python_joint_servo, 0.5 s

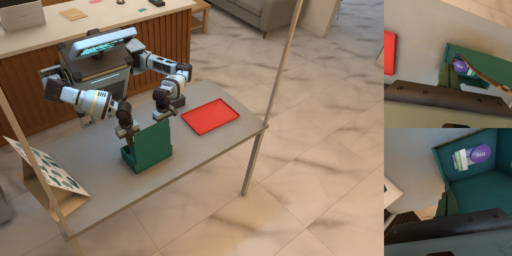R joints 145 11 -126 84 -60 66 60, 555 -66 1018, 11 0 -99, 3 100 0, 2. L joints 115 31 -81 93 86 -97 66, 547 148 1016, 10 1 -99, 9 -100 0, 2. Torso joints 430. Base. Camera 1581 -467 2178, -57 44 -70, 58 81 4
right.servo_j([2.532, 0.199, -2.193, 1.468, -1.043, 1.146, 1.040])
right.gripper.move(0.002)
left.servo_j([2.002, 0.546, -1.413, 1.624, 1.494, -1.692, 1.152])
left.gripper.move(0.002)
torso.move(0.430)
base.move(0.000, 0.000, 0.000)

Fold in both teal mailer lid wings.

right.servo_j([2.550, 0.293, -2.178, 1.973, -1.774, 1.005, 1.794])
right.gripper.move(0.000)
left.servo_j([1.949, 0.678, -1.514, 2.105, 1.060, -1.574, 1.568])
left.gripper.move(0.000)
